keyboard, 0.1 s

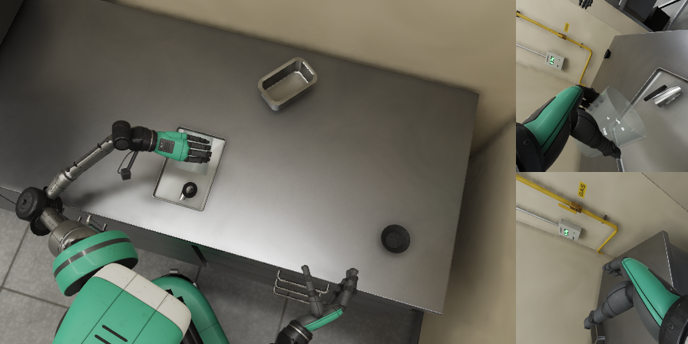R 161 1173 161, 7 -13 99, 96 27 -3, 96, tips 15 -12 123, 21 106 124, 4 106 125, -13 107 122, -28 104 102. L -187 1381 529, 43 85 30, -87 30 39, 91, tips 16 15 122, 21 -92 126, 4 -90 125, -13 -88 122, -28 -87 110. Camera 1481, 0 95 32, 100 0 0

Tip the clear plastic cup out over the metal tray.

L> w11 i2 l1 x15
